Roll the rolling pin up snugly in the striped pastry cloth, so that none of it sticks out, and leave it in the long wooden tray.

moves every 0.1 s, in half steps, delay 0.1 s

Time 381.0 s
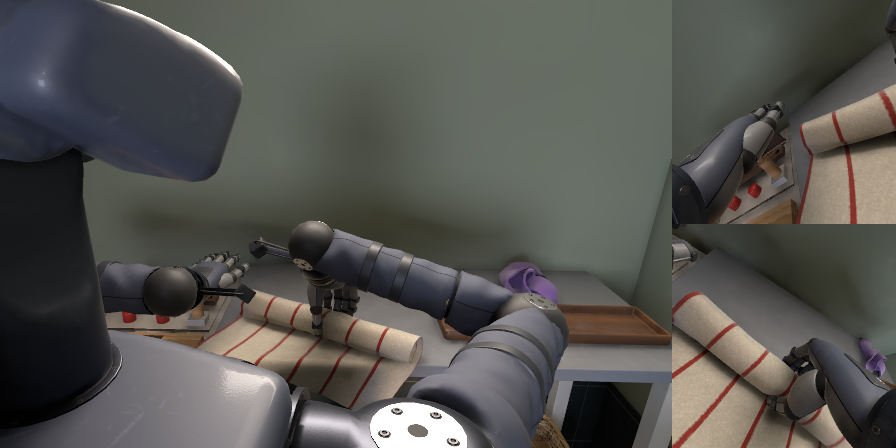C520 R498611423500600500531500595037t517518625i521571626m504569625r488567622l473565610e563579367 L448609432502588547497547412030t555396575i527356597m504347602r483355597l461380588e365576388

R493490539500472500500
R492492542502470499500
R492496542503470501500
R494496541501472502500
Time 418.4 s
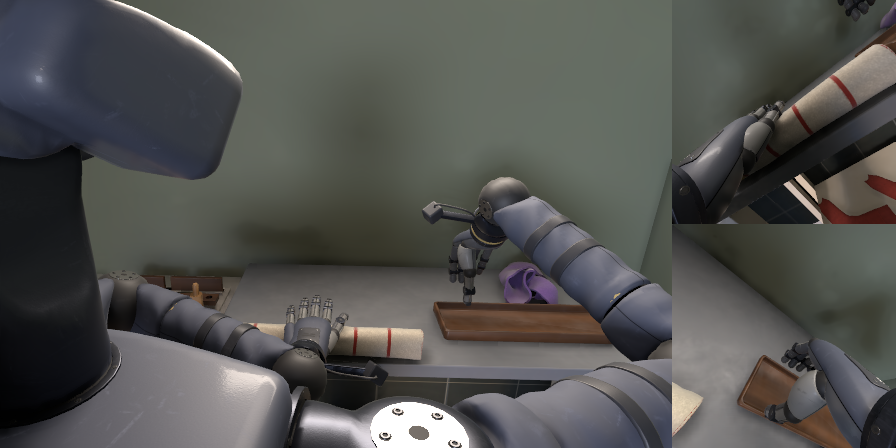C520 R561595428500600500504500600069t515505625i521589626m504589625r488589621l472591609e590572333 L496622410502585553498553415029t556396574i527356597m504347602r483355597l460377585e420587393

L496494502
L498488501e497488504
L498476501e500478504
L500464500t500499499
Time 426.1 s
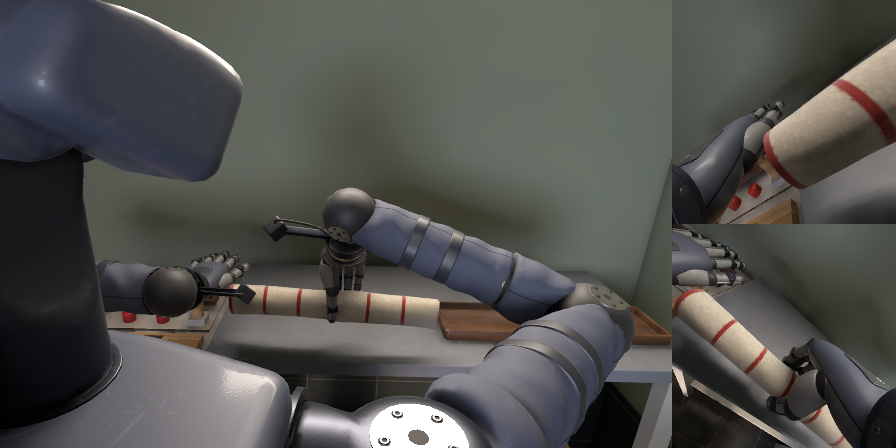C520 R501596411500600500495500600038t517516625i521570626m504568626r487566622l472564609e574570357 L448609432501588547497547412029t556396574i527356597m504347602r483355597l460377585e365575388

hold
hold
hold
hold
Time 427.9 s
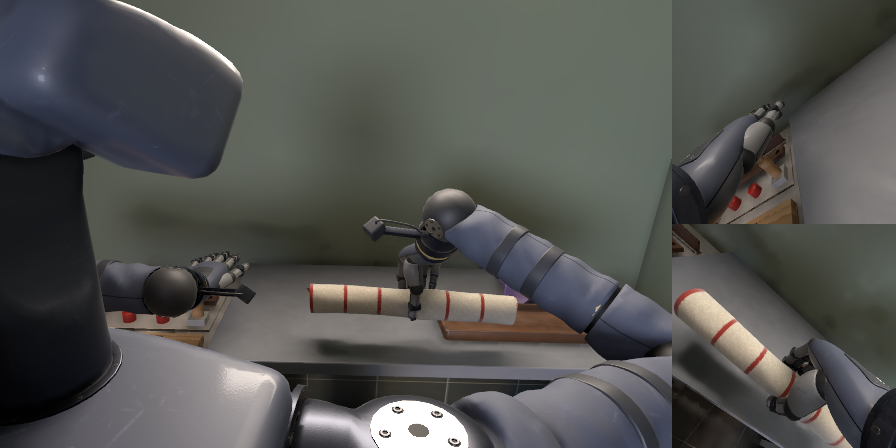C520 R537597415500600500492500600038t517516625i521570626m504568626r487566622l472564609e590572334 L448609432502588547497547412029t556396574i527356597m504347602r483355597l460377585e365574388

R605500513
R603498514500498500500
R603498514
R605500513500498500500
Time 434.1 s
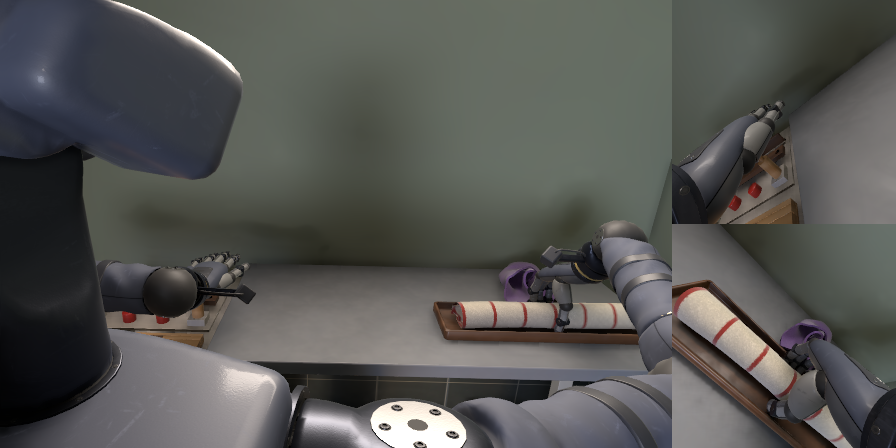C520 R606612431500600500485500599057t515511624i521584626m504582625r487584622l472585610e590577332 L448609432501588547497547412029t556396574i527356597m504347602r483355597l460377585e365575388

hold
R501492497m500501500
R501482493
R499466494
R500454496
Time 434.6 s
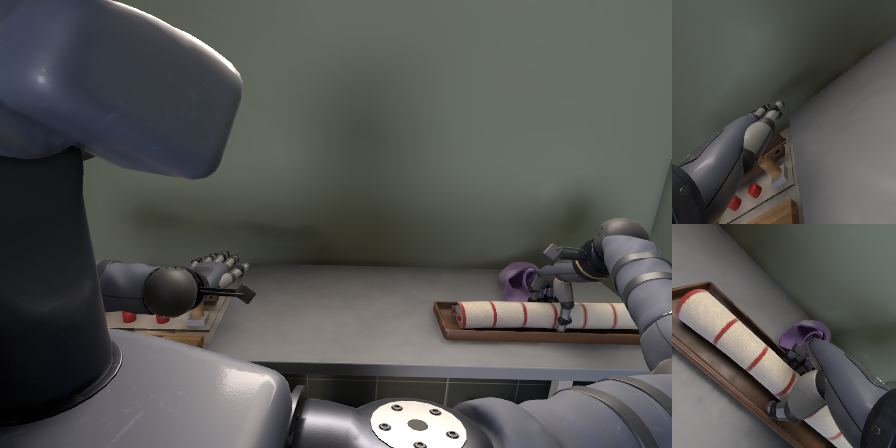C520 R606611430500600500485500599059t514510625i521584626m504584625r487584622l472586609e591576332 L448609432501588547497547412029t556396574i527356597m504347602r483355597l460377585e365575388

R499436498
R499416498e496466515
R499404489e496460511
R499404476e500462500
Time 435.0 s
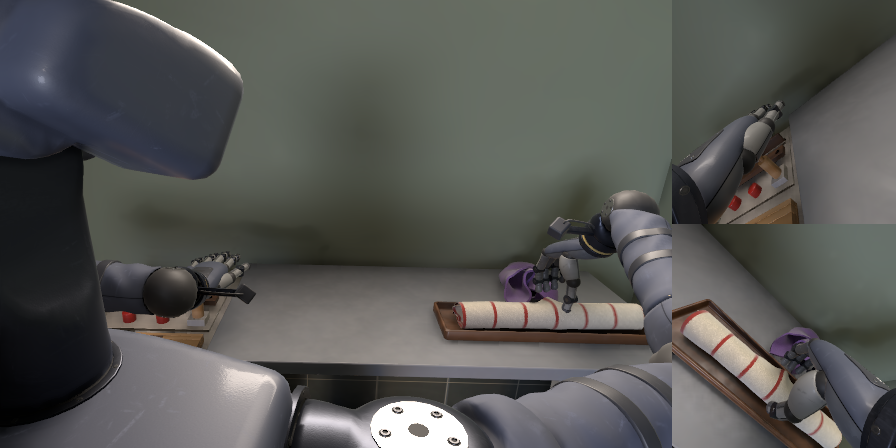C520 R606597429500600500485500599059t514510625i521584626m504584625r487584622l472586609e590571333 L448609432501588547497547412029t556396574i527356597m504347602r483355597l460377585e365575388

R499418471
R502438472
R502462481
hold
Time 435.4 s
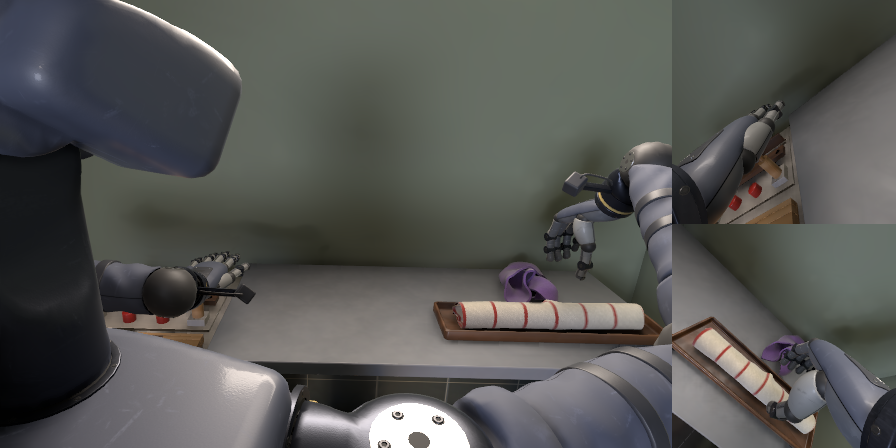C520 R605581425501600500485500599059t514510625i521584626m504584625r487584622l472586609e590565332 L448609432501588547497547412029t556396574i527356597m504347602r483355597l460377585e365574388

hold
L500500500
hold
hold
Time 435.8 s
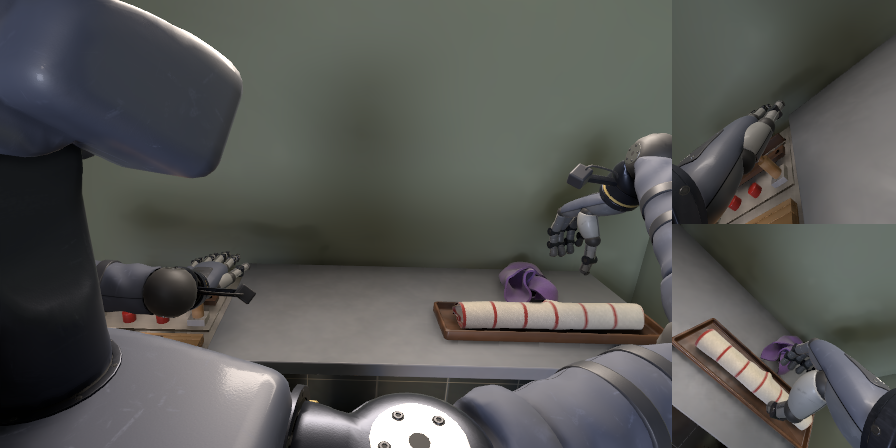C520 R606578423500600500485500599059t514510625i521584626m504584625r487584622l472586609e590564332 L448609432501588547497547412029t556396574i527356597m504347602r483355597l460377585e365574388

hold
hold
hold
hold
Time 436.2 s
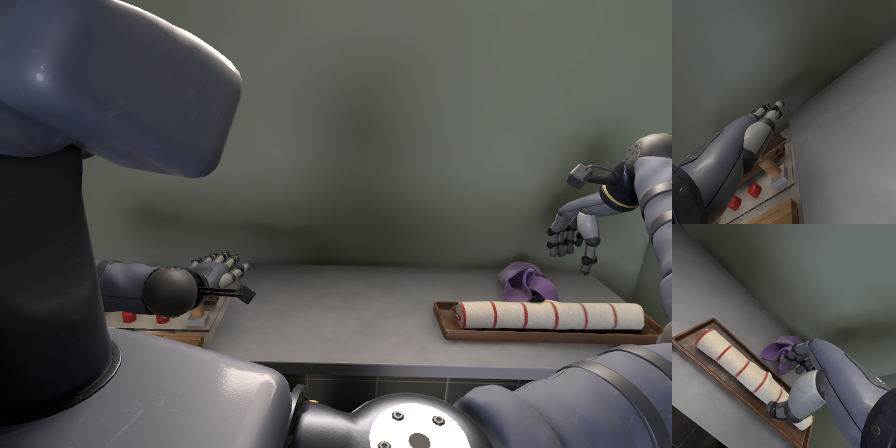C520 R606578423500600500485500599059t514510625i521584626m504584625r487584622l472586609e590564332 L448609432501588547497547412029t556396574i527356597m504347602r483355597l460377585e365574388

hold
hold
hold
hold
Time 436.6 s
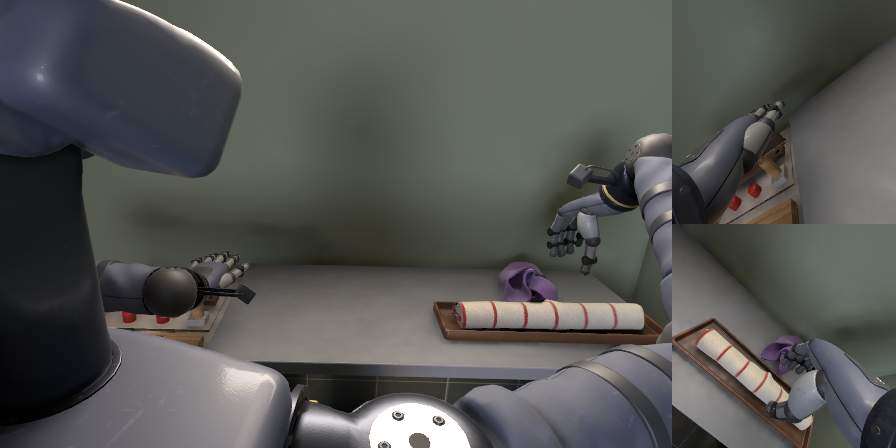C520 R606578423500600500485500599059t514510625i521584626m504584625r487584622l472586609e590564332 L448609432501588547497547412029t556396574i527356597m504347602r483355597l460377585e365574388

done
